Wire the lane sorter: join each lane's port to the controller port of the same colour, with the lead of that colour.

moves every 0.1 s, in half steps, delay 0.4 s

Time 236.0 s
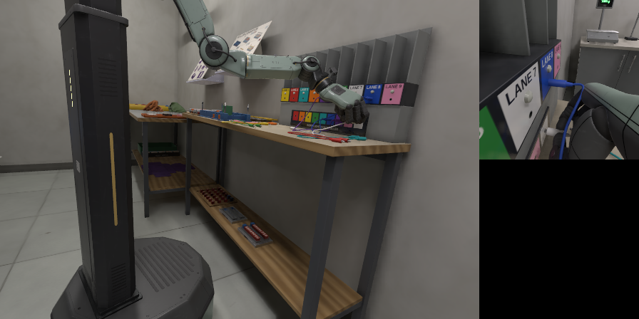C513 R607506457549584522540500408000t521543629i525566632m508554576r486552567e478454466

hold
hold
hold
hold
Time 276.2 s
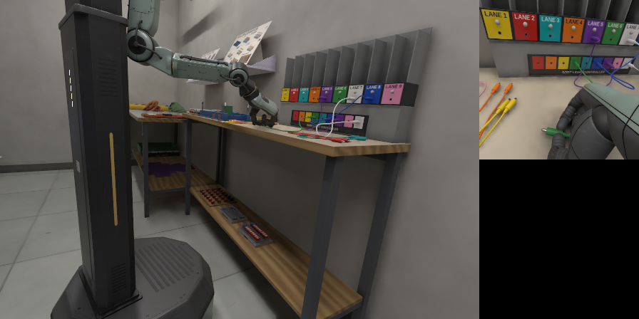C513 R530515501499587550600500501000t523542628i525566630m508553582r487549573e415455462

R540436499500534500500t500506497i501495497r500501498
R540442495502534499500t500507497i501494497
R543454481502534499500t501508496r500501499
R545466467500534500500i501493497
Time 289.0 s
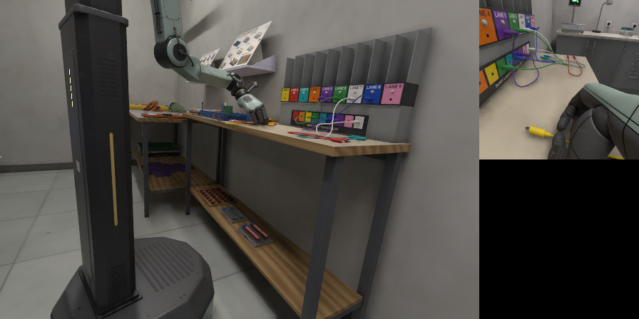C513 R532518516548587514527500404006t522538629i524574631m508552585r487550576e438455473

hold
R503498501500498500500
R508500502500488500500
R513502505500478500500
R517502508500476500500
R517502508500478500500
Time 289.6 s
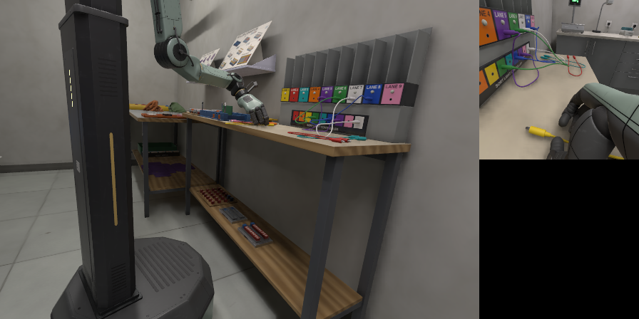C513 R532518516548587514528500404010t522536629i523577631m508552589r487549580e438455473

R517506508500482500500
R514508507502488499500
R508506504
hold
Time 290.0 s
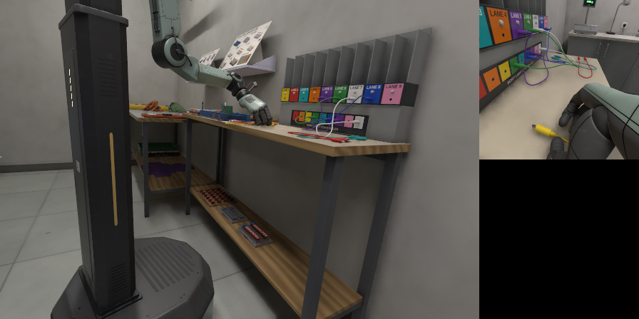C513 R535518518545587521542500409010t522536629i523577631m508552589r487549580e436456470

hold
R498504501t499503500i500497500
R495502503t500505500i501495500
hold
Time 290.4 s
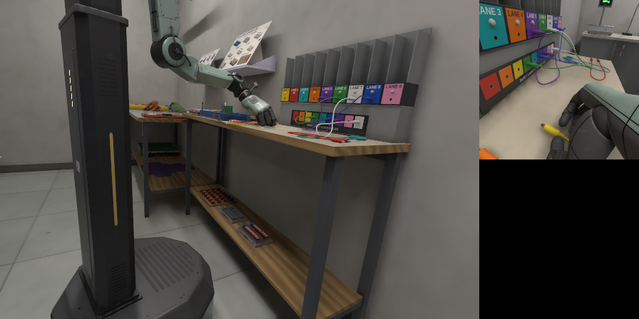C513 R538519519543587525549500413009t523536628i523577630m508552589r487549580e436456469

Ri501495500
Ri500495500
Ri500495500
Rt499502500i500495500
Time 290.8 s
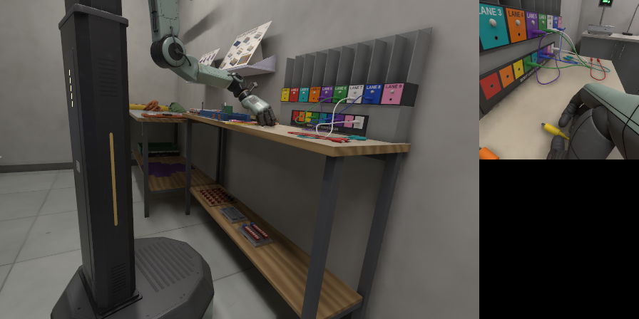C513 R537519520544587525549500413004t523539628i524574630m508552589r487549580e436456469

Rt499503500i500495500
Rt499500500i500499500
Rt500502499i501498498m500500499r500500499
Rt500506497i501495496m500500496r500500496
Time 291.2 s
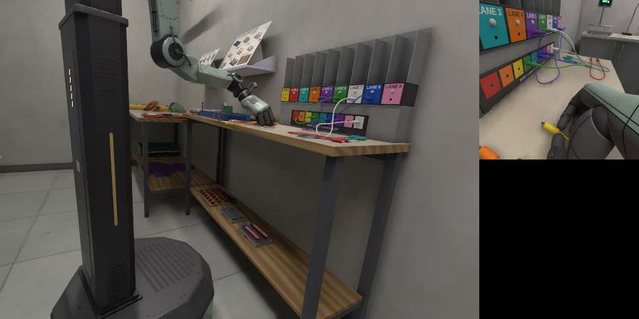C513 R537519520544587525549500413000t523541628i524568631m508552589r487549580e436456469

R500498500t500507497i501493496
R500482500m500500496r500500496
R500464500497500499500t501506498i501495498m500500496r500500497
R499442498496500498500t501504499i501497499m500500496r500500497
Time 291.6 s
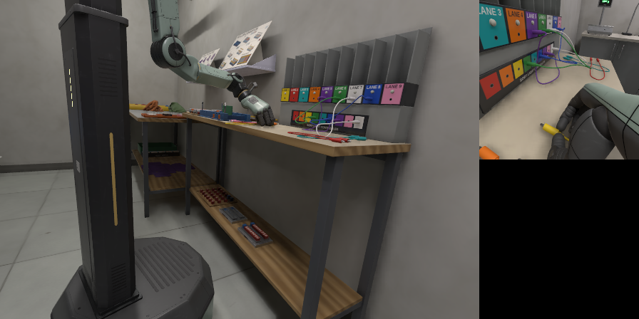C513 R537519520544587525549500413000t523542628i525566631m508552588r487549579e436456469

R501430497495500496500m500500496r500501497
R507436493495500496500t501504498m500500496r500501497
R518450488495500496500i500496498r500501497
R540470480495500496500t501506497i501495497m500501497r500501497
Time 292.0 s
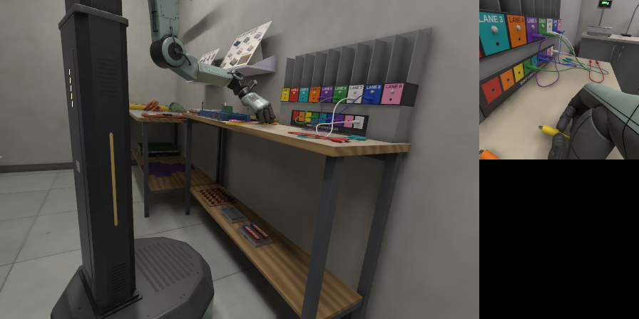C513 R537513519544587523548499413000t522542629i525566630m508552583r487549574e435456469

R562488470495500496500t501505498i501496498
R578498462494500494500t501504498r500501498
R584502460494500494500t501505498i500496498m500501499
R576508466494500494500t501506497i500495497
